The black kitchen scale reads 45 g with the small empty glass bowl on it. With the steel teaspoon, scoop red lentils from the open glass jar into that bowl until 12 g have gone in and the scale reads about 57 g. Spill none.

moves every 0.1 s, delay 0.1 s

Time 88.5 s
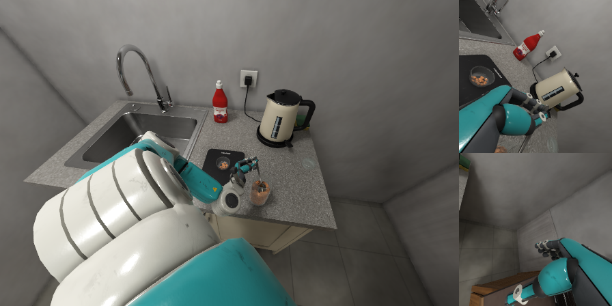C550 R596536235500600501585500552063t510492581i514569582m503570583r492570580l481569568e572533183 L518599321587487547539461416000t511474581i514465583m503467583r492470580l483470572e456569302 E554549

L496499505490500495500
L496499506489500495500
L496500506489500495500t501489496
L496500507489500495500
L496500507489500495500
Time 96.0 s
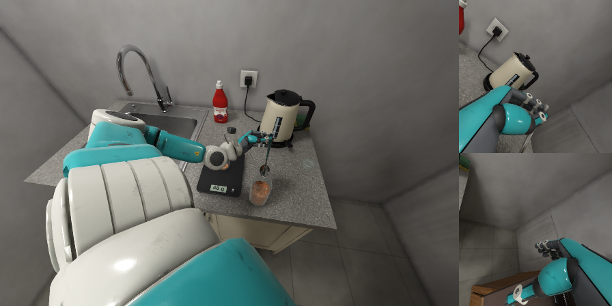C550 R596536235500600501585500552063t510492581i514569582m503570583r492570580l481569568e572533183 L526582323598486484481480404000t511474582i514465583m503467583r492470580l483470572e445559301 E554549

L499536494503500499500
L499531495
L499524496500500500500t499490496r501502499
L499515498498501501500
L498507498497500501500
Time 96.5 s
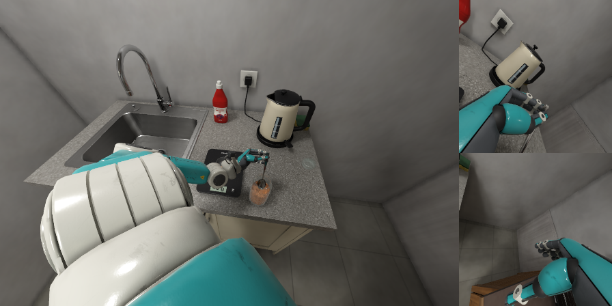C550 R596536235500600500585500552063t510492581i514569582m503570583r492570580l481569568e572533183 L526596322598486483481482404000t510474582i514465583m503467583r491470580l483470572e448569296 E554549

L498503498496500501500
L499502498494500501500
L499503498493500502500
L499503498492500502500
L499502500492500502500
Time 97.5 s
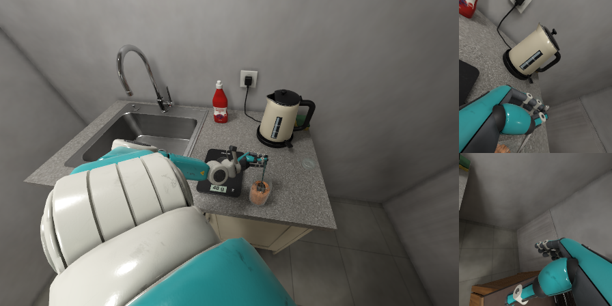C550 R596536235500600500585500552063t510492581i514569582m503570583r492570580l481569568e572533183 L526599323598488486483455412000t510474582i514465583m503467583r491470580l483470572e448568297 E554549

L501499507488500502500
L501500507488500502500
L501501507488500502500
L500501506489500502500
L500501506490500503500
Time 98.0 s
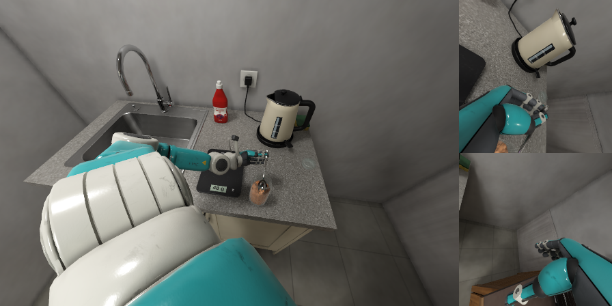C550 R596536235500600500585500552063t510492581i514569582m503570583r492570580l481569568e572533183 L527600328599490489485434426000t510474582i514465583m503467583r491470580l483470572e449565300 E554549

L501501507490500503500
L502502507488500502500e503510496
L501503508486500502500e504517491
L499505509485500503500e507513495
L500505509483500503500e510506502
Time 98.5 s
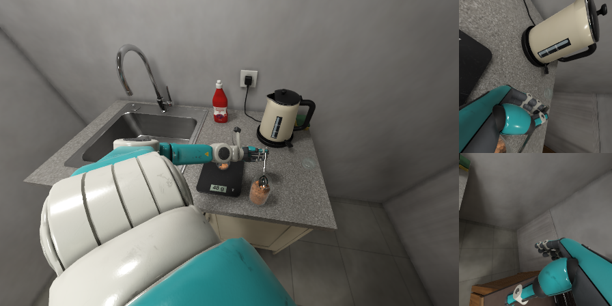C550 R596536235500600500585500552063t510492581i514569582m503570583r492570580l481569568e572533183 L528601332599493491489420441000t510474582i514465583m503467583r491470580l483470572e450567299 E554549

L501505509482500504500
L501504507482500504500
L500501505484500503500
L499497502485500503500
L499495501490500502500
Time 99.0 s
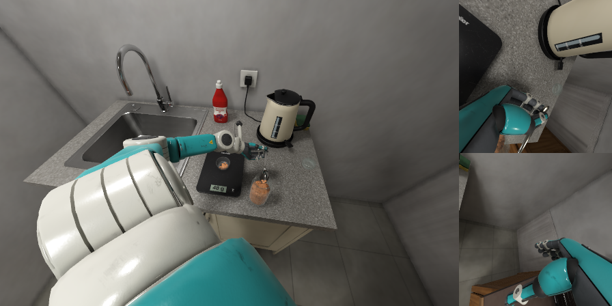C550 R596536235500600500585500552063t510492581i514569582m503570583r492570580l481569568e572533183 L529603336600497492495405469000t510474582i514465583m503467583r491470580l483470572e454568301 E554549

L499497500496500501500i500506497m500504497r501503499
hold
hold
hold
Li499505498m501503499r501503498
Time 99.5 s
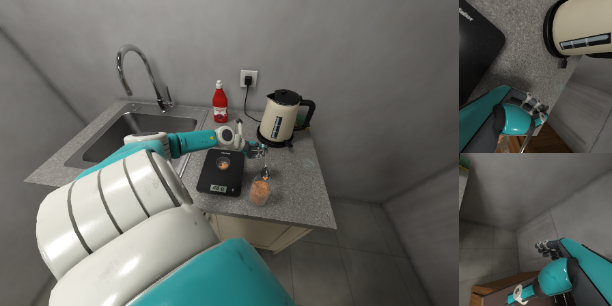C550 R596536235500600500585500552063t510492581i514569582m503570583r492570580l481569568e572533183 L529603336600498493496403476000t510474582i514465582m502467583r491470580l483470572e455567302 E554549

hold
hold
hold
Lt500490496i500507498m500504498r501502499
hold
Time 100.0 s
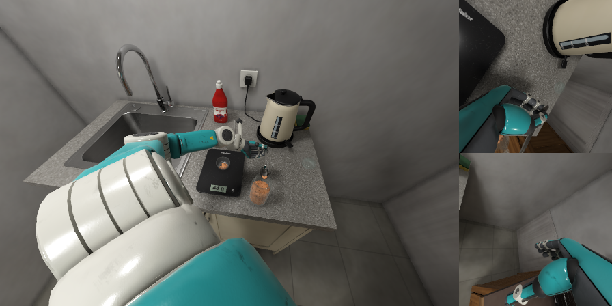C550 R596536235500600500585500552063t510492581i514569582m503570583r492570580l481569568e572533183 L529603336600498493496403476000t510474582i513465582m502467583r491471580l483470572e455567302 E554549

hold
hold
hold
hold
hold
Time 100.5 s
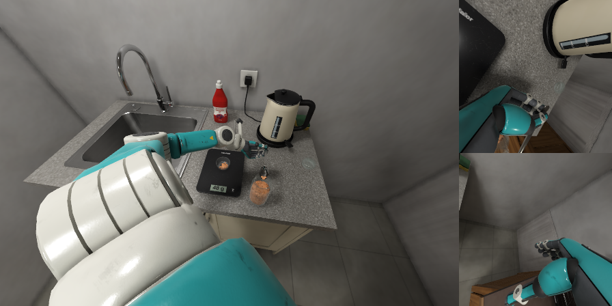C550 R596536235500600500585500552063t510492581i514569582m503570583r492570580l481569568e572533183 L529603336600498493496403476000t510474582i514465583m502467583r492470580l483470572e455567302 E554549

hold
L489502504497495501500
L478505510494490501500
L470506515494487501500
L465505517496485500500
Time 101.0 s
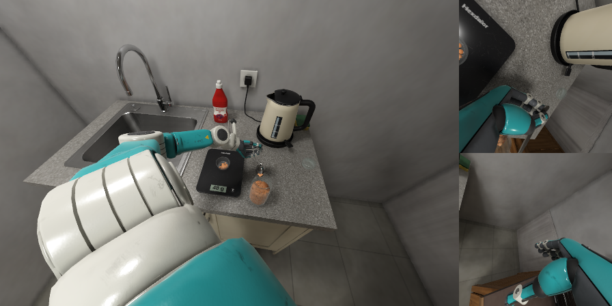C550 R596536235500600500585500552063t510492581i514569582m503570583r492570580l481569568e572533183 L523604340600499502500402481000t510474582i514465583m502467583r492470580l483470572e453566302 E554549

L461504518498483500500
L458504519499481500500
L457506519500481500500
L456509519501481500500
L456511518501480500500
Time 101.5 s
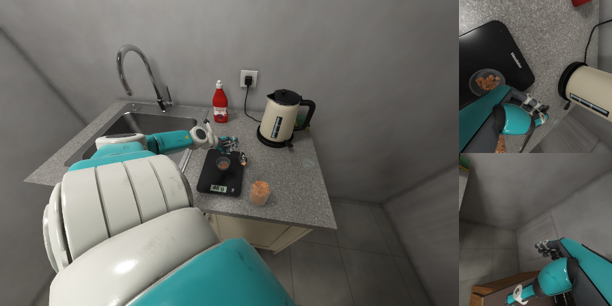C550 R596536235500600500585500552063t510492581i514569582m503570583r492570580l481569568e572533183 L502608352594500534505401484000t510474582i514465583m502467583r492470580l483470572e445564298 E554549

L457512516501480501500
L458514515502481501500
L459515514502481501500
L464517512503483502500
L471517509505486503500
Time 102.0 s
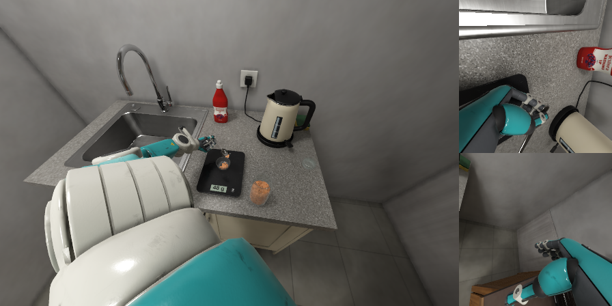C550 R596536235500600500585500552063t510492581i514569582m503570583r492570580l481569568e572533183 L479615363576499565513402484000t510474582i514465583m502467583r492470580l483470572e444569292 E554549

L484510504508492506500
L495501500512497510500
L501494497514499511500
L502490495515500512500
L503488495516500512500
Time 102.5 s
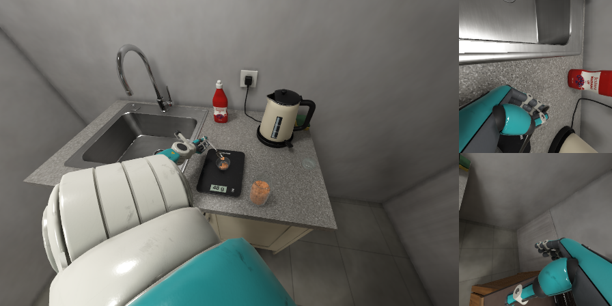C550 R596536235500600500585500552063t510492581i514569582m503570583r492570580l481569568e572533183 L474618364569496572529410467000t510474582i514465583m502467583r492470580l483470572e447576288 E554549

L503486494516500512500
L504485493515500512500
L505486492515500512500
L506486492515500512500
L506486491515500512500
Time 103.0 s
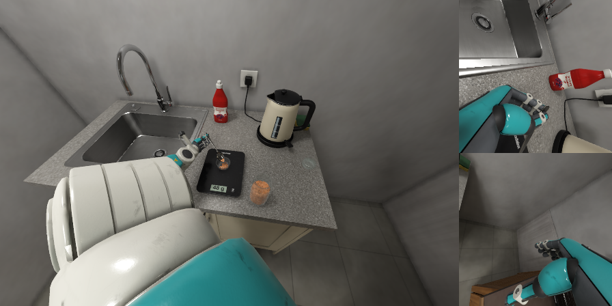C550 R596536235500600500585500552063t510492581i514569582m503570583r492570580l481569568e572533183 L476610362571491570547432444000t510474582i514465583m502467583r492470580l483470572e444576284 E554549

L507486489515500512500e501506490
L507486488516500511500e502507489
L508487488516500511500
L509488487515500512500
L509489486515500512500
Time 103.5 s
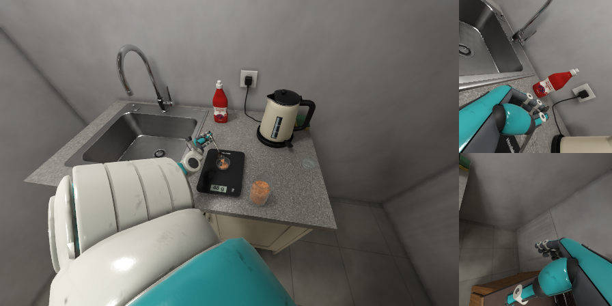C550 R596536235500600500585500552063t510492581i514569582m503570583r492570580l481569568e572533183 L480604356573486567558462428000t510474582i514465583m502467583r492470580l483470572e444578280 E554549

L510490486515500512500
L510492486515500512500
L509493487514500511500t501489496m501503499
L506495490509500507500
L503495494505500503500
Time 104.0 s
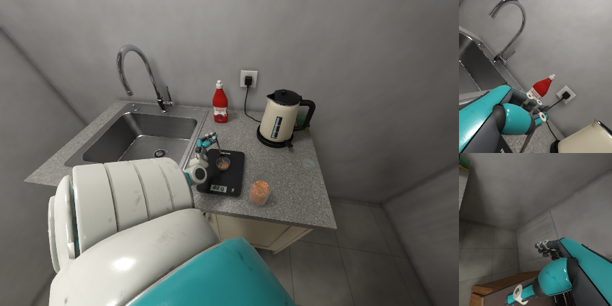C550 R596536235500600500585500552063t510492581i514569582m503570583r492570580l481569568e572533183 L486599349576484563563496423000t511474582i514465583m502467583r492471580l483470572e445580276 E554549

L501486497
L501475497500501500500
L507466492498503499500
L515462486497506497500
L525465479496511497500
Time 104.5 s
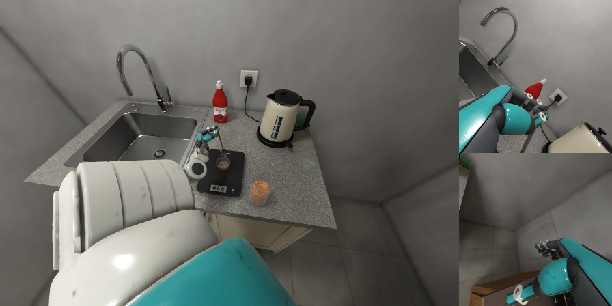C550 R596536235500600500585500552063t510492581i514569582m503570583r492570580l481569568e572533183 L488588346578485561561496421000t511474582i514465583m502467583r492471580l483470572e441579273 E554549

L534473473496514497500
L539480471495516497500e493489514
L541486471495517497500e495484527
L541493473494517498500e501484534
L539498476494515498500e509490532
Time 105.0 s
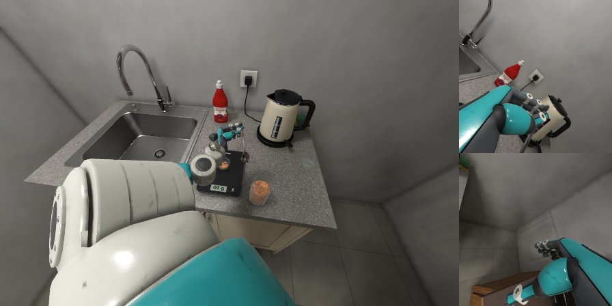C550 R597536235500600501585500552063t510492581i514569582m503570583r492570580l481569568e572533183 L511576330592485536534484407000t511474582i514465583m502467583r492471580l483470572e438571282 E554549

L530500481495511498500e511495525
L520502487497508499500e510498516
L510514491501504500500e508508502
L503528493504501501500
L500535494504500501500
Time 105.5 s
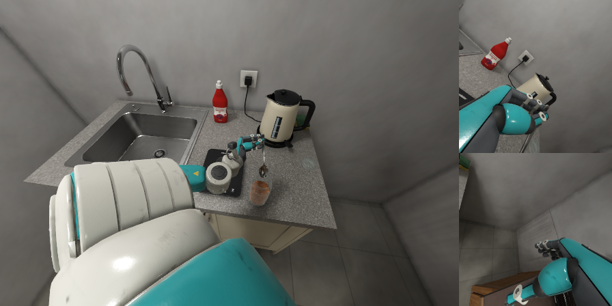C550 R596536235500600500585500552063t510492581i514569582m503570583r492570580l481569568e572533183 L520580323595485526522481404000t511474582i514465583m502467583r492471580l483470572e442571287 E554549

L500536495503501501500t500489496m501503498r500501500
L500531496
L500524497500500500500
L499515498498500499500
L499507499497500499500
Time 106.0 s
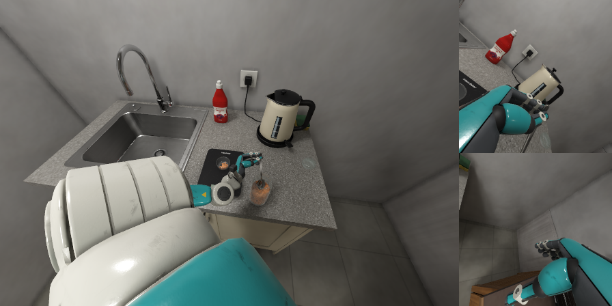C550 R596536235500600501585500552063t510492581i514569582m503570583r492570580l481569568e572533183 L521596321596485524522484404000t511474582i514465583m503467583r491471580l483470572e446579281 E554549

L499504499495500499500
L499503498494500499500
L499503498493500499500
L499503499492500498500
L499502500492500498500
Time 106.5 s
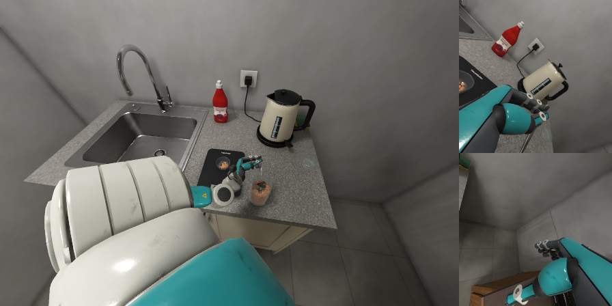C550 R596536235500600501585500552063t510492581i514569582m503570583r492570580l481569568e572533183 L521599321596486526521473406000t511474582i514465583m503467583r491471580l483470572e447580281 E554549

L498502501491500498500t499490496r501502499
L498501503490500498500
L498499504490500498500
L498498506489500497500
L497499507489500497500i500505497r501504498
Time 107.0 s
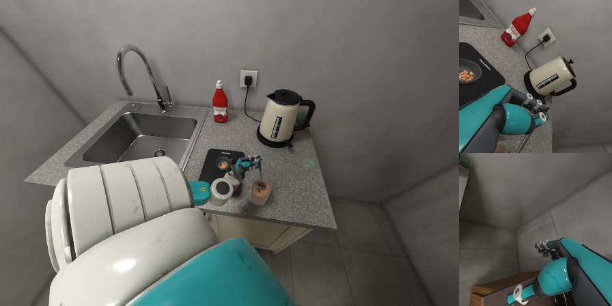C550 R596536235500600501585500552063t510492581i514569582m503570583r492570580l481569568e572533183 L521599323595487528520456412000t510474582i514466583m503467583r492470581l483470572e446579282 E554549

L497500507488500497500
L497500507487500497500
L497501507488500498500
L497501506489500498500
L498501506490500498500
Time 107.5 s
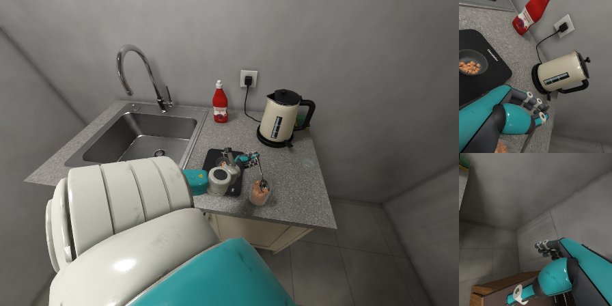C550 R596536235500600501585500552063t510492581i514569582m503570583r492570580l481569568e572533183 L520600327594489531518437425000t510474582i515465582m503467583r491471580l483470572e444574287 E554549

L498502506489500497500t501489495i499505498
L497503508488500497500
L497503509486500497500
L497504509484500496500
L496505510482500496500
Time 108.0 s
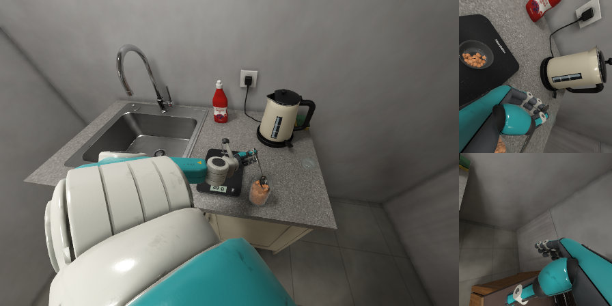C550 R596536235500600501585500552063t510492581i514569582m503570583r492570580l481569568e572533183 L519602332594492533514420441000t511474581i515465582m503467583r491471580l483470572e444570292 E554549

L496505508482500496500t500490496i499506498r501504498
L497503506482500496500
L498499504483500497500
L498496502486500497500
L499496500492500498500
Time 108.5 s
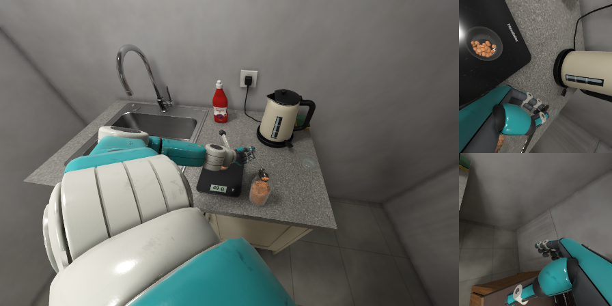C550 R596536235500600500585500552063t510492581i514569582m503570583r492570580l481569568e572533183 L518603336594498535509405470000t511474581i514465583m503467583r491472580l483470572e445561300 E554549

L499498499
hold
hold
hold
hold
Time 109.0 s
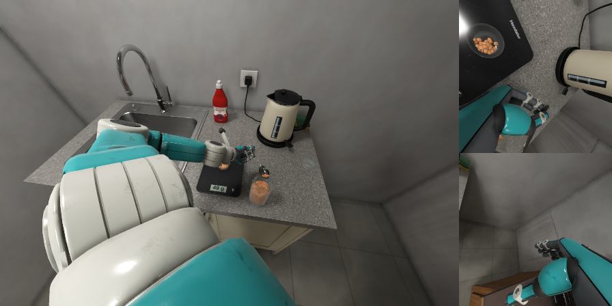C550 R596536235500600500585500552063t510492581i514569582m503570583r492570580l481569568e572533183 L518603336594498535508403475000t511474581i514465583m503467583r491472580l483470572e446558301 E554549

hold
hold
Le503496504
Le504491507
Le505490508
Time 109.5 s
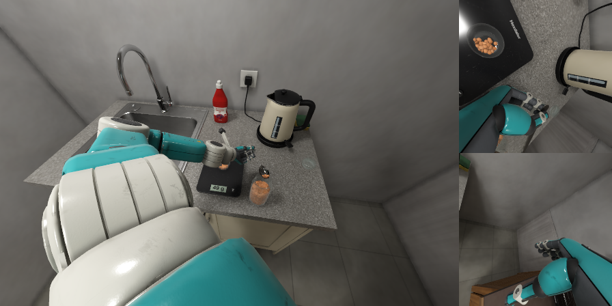C550 R596536235500600500585500552063t510492581i514569582m503570583r492570580l481569568e572533183 L518603336594498535508404475000t511474581i514465583m503467583r491472580l483470572e446558302 E554549

Le506491508
Le505491507
Le505492506
Le506493506
L493500502499499500500
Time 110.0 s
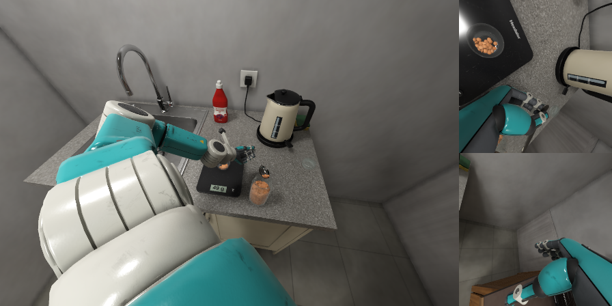C550 R596536235500600500585500552063t510492581i514569582m503570583r492570580l481569568e572533183 L518603336594498535507403475000t511474581i514465583m503467583r491472580l483470572e448553305 E554549

L486503507498496500500
L479505511497494500500t499491497i499507497r502504498
L474505514497493499500
L469505517498492499500
L465506520500491500500t499489496m499502499
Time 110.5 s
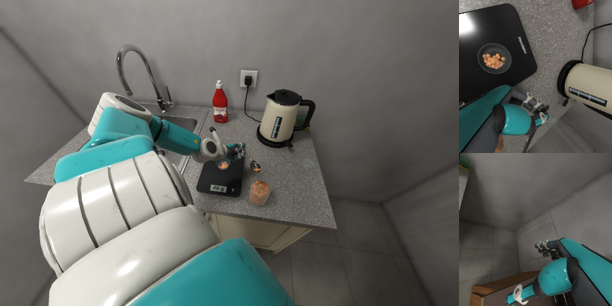C550 R596536235500600500585500552063t510492581i514569582m503570583r492570580l481569568e572533183 L509605342590499543509403479000t511475582i514465583m503468583r492473580l483470572e448550306 E554549

L462509523500490501500
L458511525500488500500
L456514526501488500500
L456516526502488501500e501519495
L459518524502488501500e505523495
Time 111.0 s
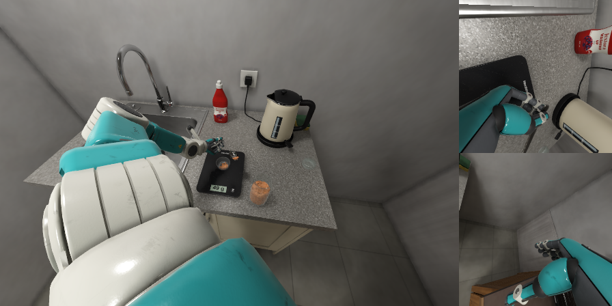C550 R596536235500600500585500552063t510492581i514569582m503570583r492570580l481569568e572533183 L485613358579500562515403481000t511475582i514465583m502468583r492473580l483470572e446553304 E554549

L464519522503489502500e510527495
L474516515506492504500
L488508506510497507500
L497500500513499509500
L501494497514499511500
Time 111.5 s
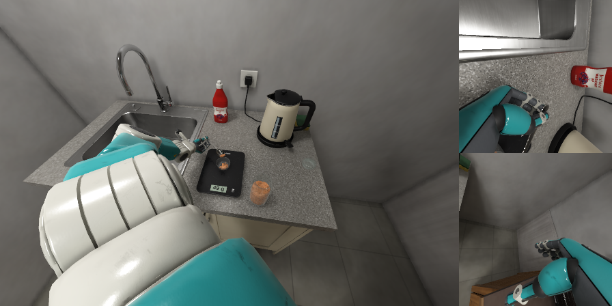C550 R596536235500600500585500552063t510492581i514569582m503570583r492570580l481569568e572533183 L474619365572497570524407471000t511475582i514465583m502468583r492473580l483470572e449563301 E554549

L502490495515499511500
L502488494516500511500
L503486494516500512500
L504485493515500512500
L504486492515500512500
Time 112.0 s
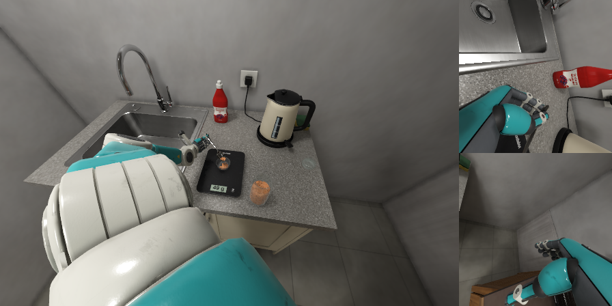C550 R596536235500600500585500552063t510492581i514569582m503570583r492570580l481569568e572533183 L476613364572492569541426448000t511475582i514465583m502468583r492473580l483470572e446565298 E554549

L505486491516500512500
L506486490516500512500
L507486489515500512500r501502498
L507487488515500512500
L508487487516500511500
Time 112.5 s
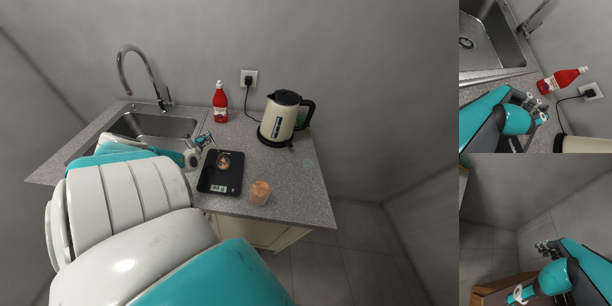C550 R596536235500600500585500552063t510492581i514569582m503570583r492570580l481569568e572533183 L479606359574488566555454430000t511474582i514465583m502468583r493472579l483470572e444564297 E554549

L508488487516501511500
L509488486515501511500m501502499r500501498
L509490486515500511500
L509491485515500511500
L508493487513500509500r500500499
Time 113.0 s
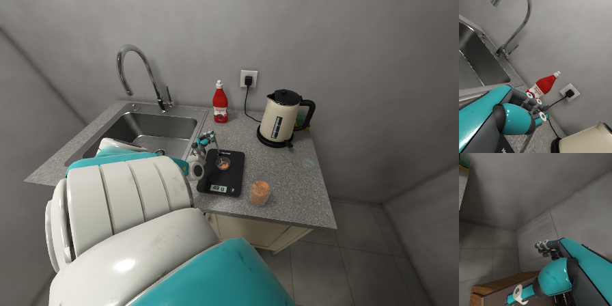C550 R596536235500600500585500552063t510492581i514569582m503570583r492570580l481569568e572533183 L484601352577485562561488421000t511474582i514465583m503467583r493471578l483470572e444566295 E554549

L506496490509500507500
L503494494505500504500
L501488497m500502499r499500500
L501476497500501499500
L504462494499502498500e490466513
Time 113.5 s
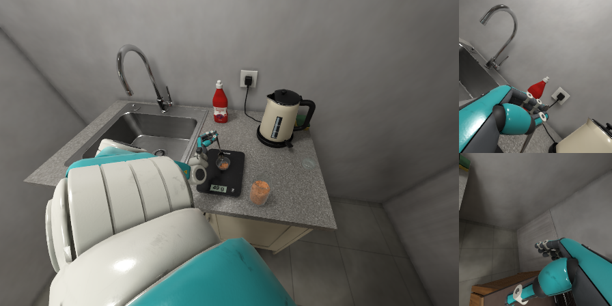C550 R596536235500600500585500552063t510492581i514569582m503570583r492570580l481569568e572533183 L486594349579484560561502421000t510474582i514465583m503467583r492470579l483470572e442563296 E554549

L515460486499507499500
L528467477499513500500
L535474471499516500500
L538478469500518499500
L539484468500518499500
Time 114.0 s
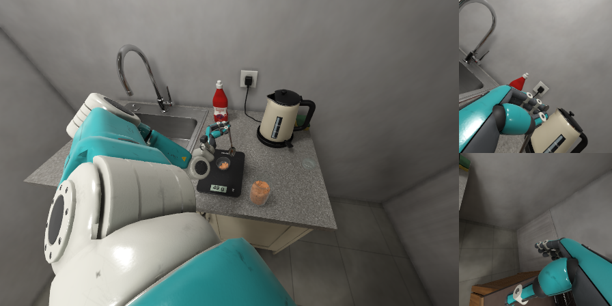C550 R596536235500600500585500552063t510492581i514569582m503570583r492570580l481569568e572533183 L499579338589485544544500410000t510474582i514465583m503467583r492470579l483470572e443548303 E554549

L540489468499518499500
L539493469499518499500
L538495472500518500500
L529501479500514500500
L516508487501508500500
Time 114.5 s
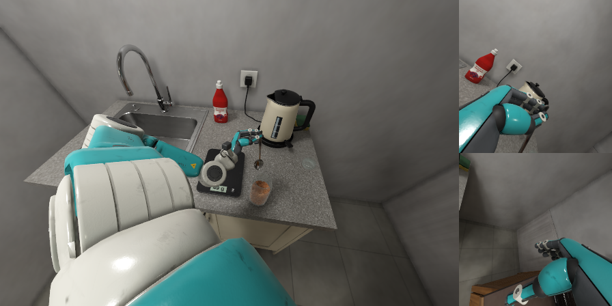C550 R596536235500600501585500552063t510492581i514569582m503570583r492570580l481569568e572533183 L521575321598484512512498401000t510474582i514465583m503467583r492470579l483470572e444559300 E554549

L506520493502503500500
L501533495504500500500
L500536497503500501500
L499530499t499488495m500504498r500499501
L499522501
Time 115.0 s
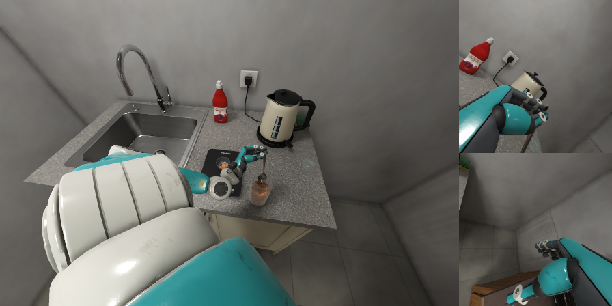C550 R596536235500600501585500552063t510492581i514569582m503570583r492570580l481569568e572533183 L523590319598484509510503400000t510474582i514465583m503467583r492470579l483470572e447571293 E554549

L499516500497500499500
L499512499495500499500
L499510499493500500500
L499508500491500500500
L499506501490500499500
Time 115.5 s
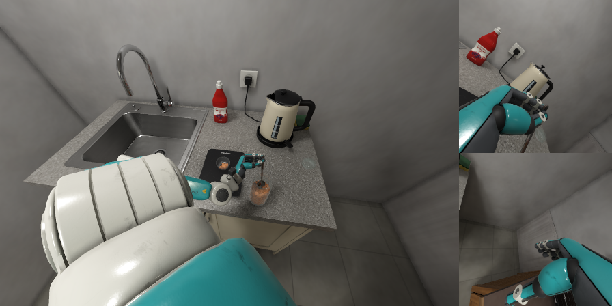C550 R596536235500600501585500552063t510492581i514569582m503570583r492570580l481569568e572533183 L523596319598485510509494401000t510474582i514465583m502467583r492469580l483470572e448574291 E554549

L499505502490500499500
L499505503490500499500
L499505503489500499500
L499504504489500499500
L498502504489500499500
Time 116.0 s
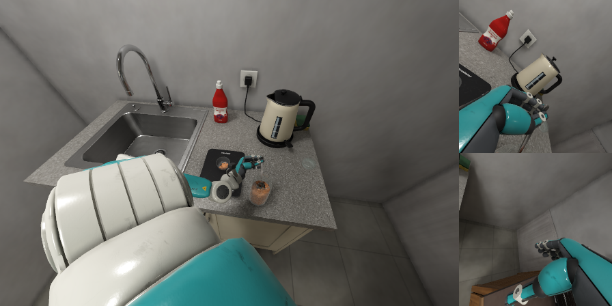C550 R596536235500600501585500552063t510492581i514569582m503570583r492570580l481569568e572533183 L523599321598485513509474404000t510474582i514465583m502467583r492469580l483470572e448573292 E554549

L498500505489500499500
L499499506488500499500
L499499507488500499500
L498499507488500499500
L498500507488500499500
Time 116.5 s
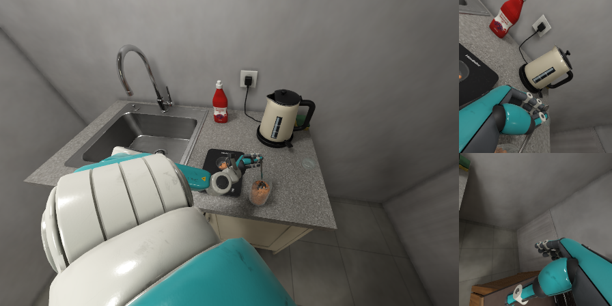C550 R596536235500600501585500552063t510492581i514569582m503570583r492570580l481569568e572533183 L522600325598488516509452413000t510474582i514465583m502467583r492469580l483470572e447569295 E554549

L498501507488500499500
L498501506489500499500t500489495m501505497r500501500
L498501506489500499500
L499501506489500499500
L499501507489500499500
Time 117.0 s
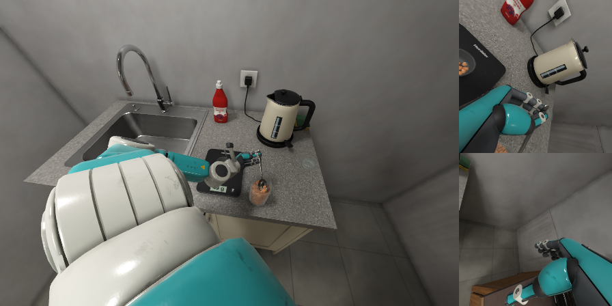C550 R596536235500600501585500552063t510492581i514569582m503570583r492570580l481569568e572533183 L522601329598490519508436424000t510474581i514465583m502467583r491469580l483470572e447566297 E554549

L498502508487500499500r501502499
L498504509485500499500
L498506510482500499500
L498505510481500499500
L498504507481500498500
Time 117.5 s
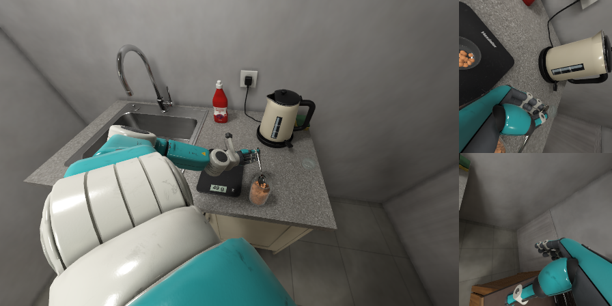C550 R596536235500600500585500552063t510492581i514569582m503570583r492570580l481569568e572533183 L522603334598494521507417445000t510474581i514465583m502467583r492469580l483470572e448562301 E554549

L498500505483500498500
L498496503485500499500
L498496501490500500500
hold
L499499498t501489496m501504498
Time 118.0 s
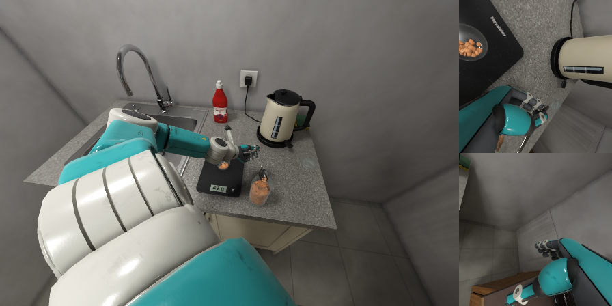C550 R596536235500600500585500552063t510492581i514569582m503570583r492570580l481569568e572533183 L522603336598498522506405468000t510474581i514465583m502467583r492469580l483470572e449556305 E554549

hold
L498499498500500499500
hold
hold
hold
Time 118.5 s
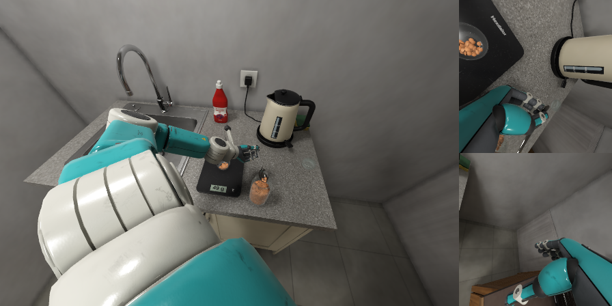C550 R596536235500600500585500552063t510492581i514569582m503570583r492570580l481569568e572533183 L522603336598498522505405468000t511474582i514465583m503467583r492469580l483470572e449556305 E554549

hold
hold
hold
hold
hold
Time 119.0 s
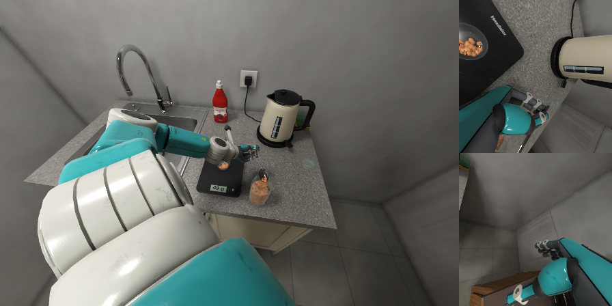C550 R596536235500600500585500552063t510492581i514569582m503570583r492570580l481569568e572533183 L522603336598498522505405468000t511474582i514465583m503467583r492469580l483470572e449556305 E554549

hold
Le504494505
hold
L499499499e505494505
Le505494505
